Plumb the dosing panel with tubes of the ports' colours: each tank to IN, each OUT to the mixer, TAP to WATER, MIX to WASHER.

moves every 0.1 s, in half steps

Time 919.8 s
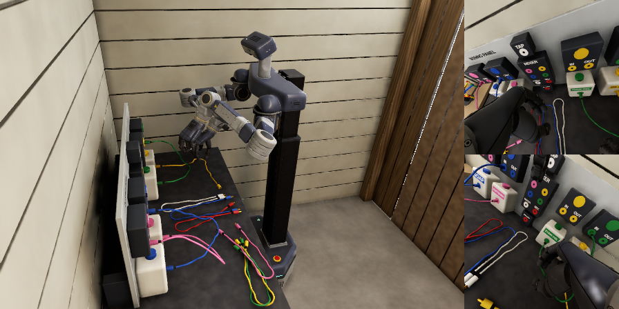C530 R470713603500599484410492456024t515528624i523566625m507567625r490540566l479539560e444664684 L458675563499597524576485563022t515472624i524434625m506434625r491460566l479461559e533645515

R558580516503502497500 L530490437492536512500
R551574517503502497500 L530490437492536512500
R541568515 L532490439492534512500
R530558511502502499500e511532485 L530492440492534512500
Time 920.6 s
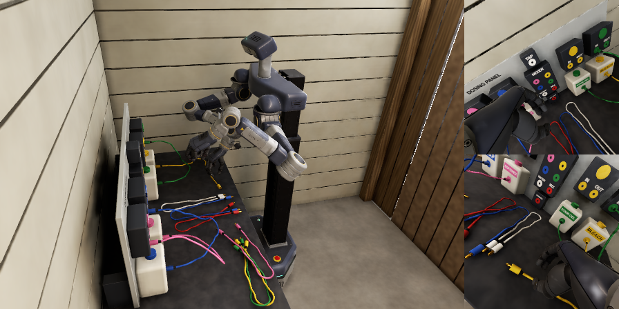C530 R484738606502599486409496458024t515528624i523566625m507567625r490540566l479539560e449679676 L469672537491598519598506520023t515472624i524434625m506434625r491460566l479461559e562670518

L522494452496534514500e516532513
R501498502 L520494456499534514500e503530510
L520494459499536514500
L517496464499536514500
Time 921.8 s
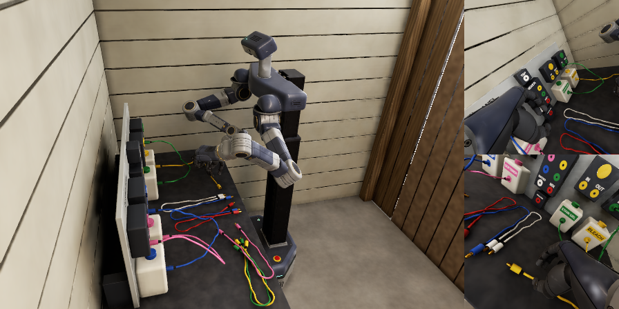C530 R484738606502599486409496458024t515528624i523566625m507567625r490540566l479539560e449679676 L477670517480594529587531462023t515472624i524434625m506434625r491460566l479461559e559679520

hold
L501498504
hold
hold
R501498504
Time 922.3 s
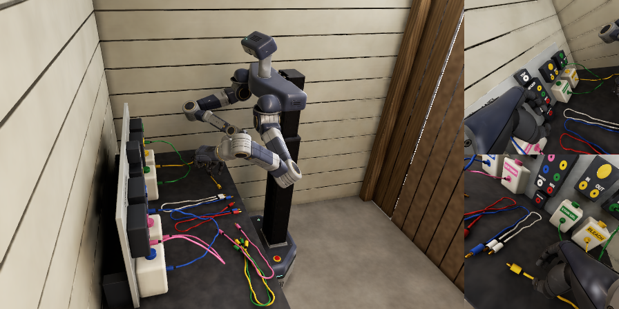C530 R484738606502599486409496458024t515528624i523566625m507567625r490540566l479539560e449679676 L477670517480594529587530462023t515472624i524434625m506434625r491460566l479461559e559679520

hold
R500500503
hold
hold
R505504496
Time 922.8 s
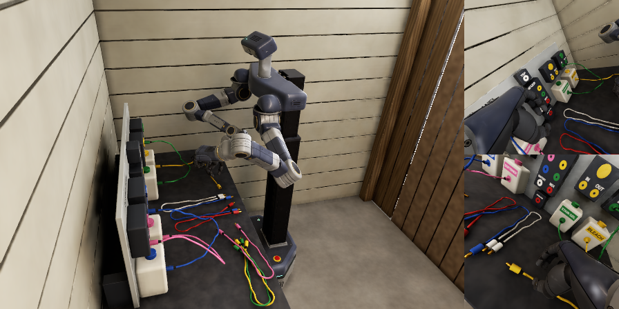C530 R484738607502599486409496458024t515528624i523566625m507567625r490540566l479539560e449679676 L477670517480594529587530462023t515472624i524434625m506434625r491460566l479461559e559679520

R508512488499500498500t500501500i500501500
R513520478497500500500t501506499i500499500m500498500r500500499l500500499
R518526472497498500500t500501500m500499500r500500499l500499500
R518528472497498500500t500499500r500501500
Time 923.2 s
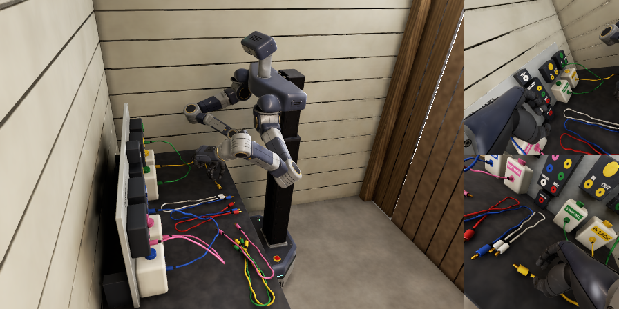C530 R487743602503599485410496457020t515531624i523566625m507565625r490540566l479539559e452682672 L477670517480594529587530462023t515472624i524434625m506434625r491460566l479461559e559679520

R513526475497500500500r500500501e512512477
R508524488
R505520496
R503514500
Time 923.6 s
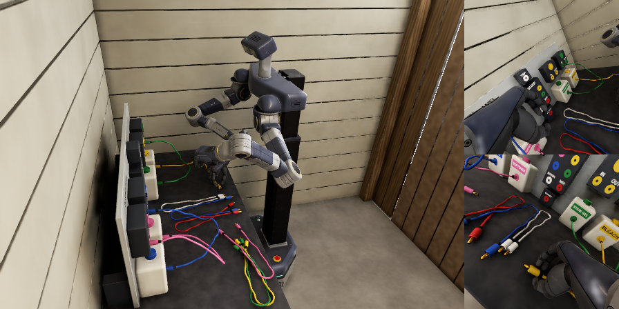C530 R488748598503599484410496457023t515528624i523566625m507565625r490540567l479539560e454685669 L477670517480594529587530462023t515472624i524434625m506434625r491460566l479461559e559679520

R500510500
Rr500500499
hold
hold
Rt500505500i500497500m500495500
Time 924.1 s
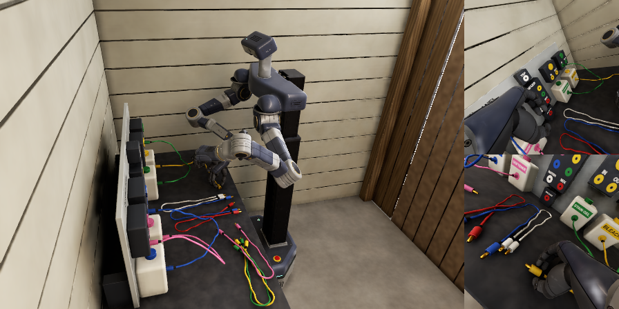C530 R488749598503599484410496457023t515528624i523565625m507565625r490540566l479538560e454686669 L477670517480594529587530462023t515472624i524434625m506434625r491460566l479461559e559679520

hold
Ri500496500
Rt500504500i500496500m500495500
R503500503t500504500
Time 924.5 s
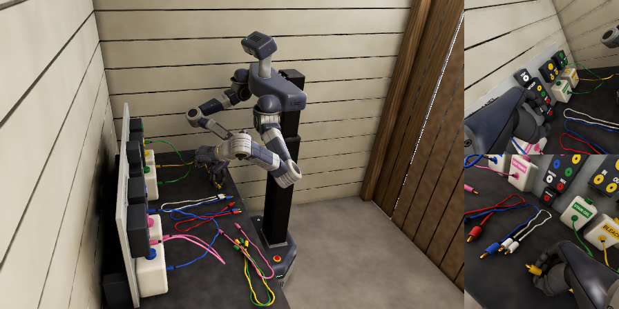C530 R488749598503599484410496457013t515533624i524561625m507560625r490540566l479538560e454686669 L477670517480594529587530462023t515472624i524434625m506434625r491460566l479461559e559679520

Rt500499500m500495500
Rt500504499m500499500l500501500
Rt501512496i499495499m499496498r500501498l500501498
Rt502521493i499492497m499493496r500500497l501500497
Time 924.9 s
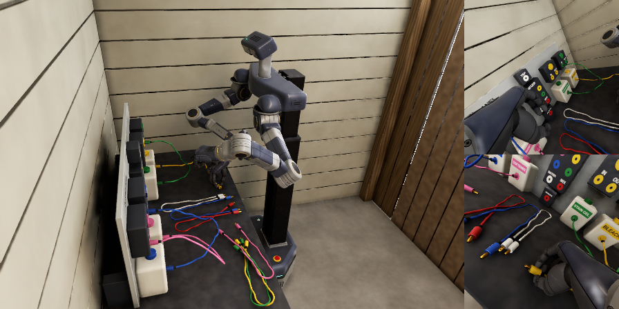C530 R488749598503599484410496457010t515534624i524560625m506558625r490540565l479539559e454686669 L477670517480594529587530462023t515472624i524434625m506434625r491460566l479461559e559679520

Rt502521492i498491496m499491495r500500497l501500497
R501498502t502521492i498490496m499490495r500500497l501500497
R501492502r500500497
R501482502r500500497l500500498
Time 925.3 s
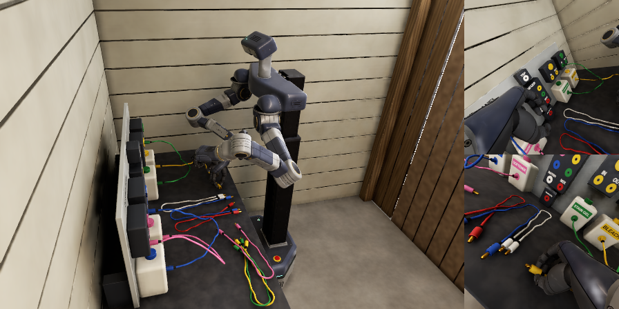C530 R488748598503599484410496457009t515536624i523560625m505558625r490540561l479539555e454686669 L477670517480594529587530462023t515472624i524434625m506434625r491460566l479461559e559679520

R501472502r500500497l500500498
R500462503e492480497
R500452503r500501497l500501498e489476496
R503452503e492480497
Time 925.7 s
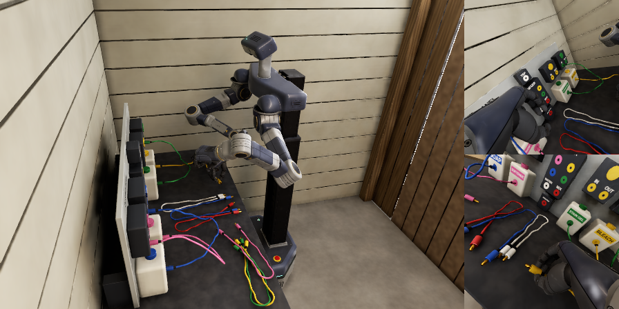C530 R488741598503599484410496457009t515536624i523561625m505558625r491540558l479540553e453682669 L477670517480594529587530462023t515472624i524434625m506434625r491460566l479461559e559679520

R503464503e495486497
R501478502r499501499l500501499
R501490502
hold
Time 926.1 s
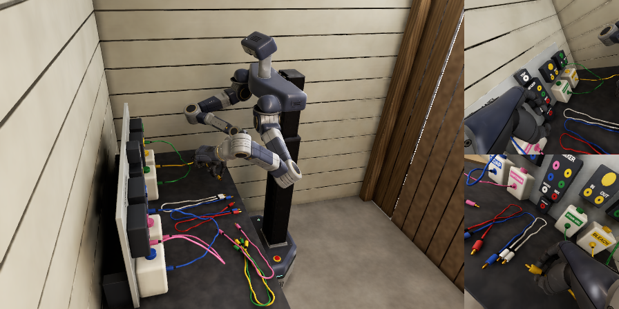C530 R488736598503599484410496457009t515536624i523561625m505558625r490542556l478541551e452680668 L477670517480594529587530462023t515472624i524434625m506434625r491460566l479461559e559679520

Rr500501499l500501499
hold
R497496500499502498500
R489490496500506497500
R475480490502512493500
R465472480502520490500
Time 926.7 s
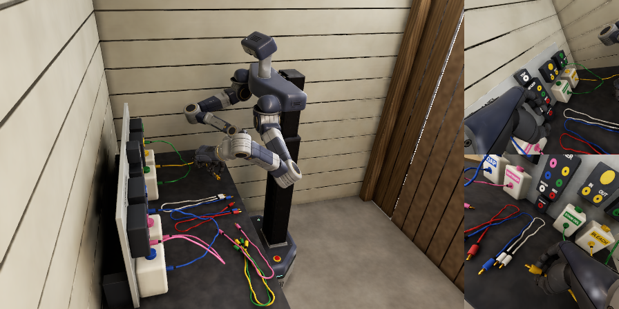C530 R487734597504599484408498460009t515536624i523561625m505558625r490542556l478542551e452680669 L477670517480594529587530462023t515472624i524434625m506434625r491460566l479461559e559679520

R460468471501526486500e499490493
R460466466501530483500e501488483
R459464461501532483500e505490478
R461464457500532484500e508490472
